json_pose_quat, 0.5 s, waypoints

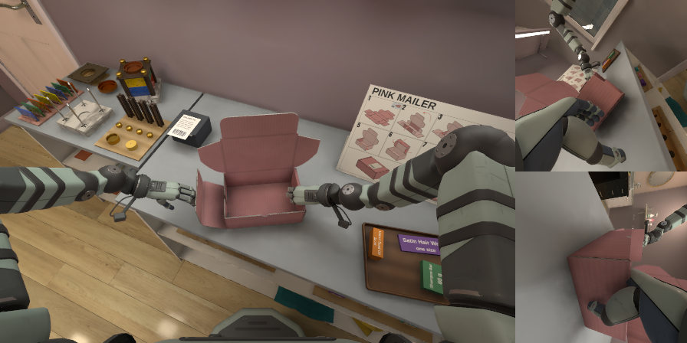R 512 -128 33, 59 10 -80, -10 99 5, 4, tips 15 32 103, 20 47 104, 4 49 103, -10 49 102. L 462 227 65, 4 -28 -96, -8 96 -28, 59, tips 12 -3 105, 17 -75 105, 3 -76 105, -10 -76 102. Base. Head 0 54. Camera 122 1 711, 58 0 -81, 0 -100 0
{"right": {"position": [0.512, -0.128, 0.033], "rotation": [0.313, -0.039, 0.948, 0.042], "gripper": 0.004, "thumb": [0.015, 0.032, 0.103], "index": [0.020, 0.047, 0.104], "middle": [0.004, 0.049, 0.103], "ring": [-0.010, 0.049, 0.102]}, "left": {"position": [0.462, 0.227, 0.065], "rotation": [0.015, -0.044, 0.989, -0.140], "gripper": 0.059, "thumb": [0.012, -0.003, 0.105], "index": [0.017, -0.075, 0.105], "middle": [0.003, -0.076, 0.105], "ring": [-0.010, -0.076, 0.102]}, "base": [0.000, 0.000, 0.000], "head": [0.000, 0.949]}

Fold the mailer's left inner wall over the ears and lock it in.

{"right": {"position": [0.510, -0.128, 0.019], "rotation": [0.312, -0.043, 0.948, 0.042], "gripper": 0.000, "thumb": [0.017, 0.058, 0.089], "index": [0.017, 0.033, 0.097], "middle": [0.004, 0.044, 0.102], "ring": [-0.010, 0.047, 0.100]}, "left": {"position": [0.467, 0.202, 0.075], "rotation": [0.014, -0.044, 0.986, -0.160], "thumb": [0.013, -0.004, 0.105], "index": [0.017, -0.076, 0.105]}, "base": [0.000, 0.000, -0.001]}
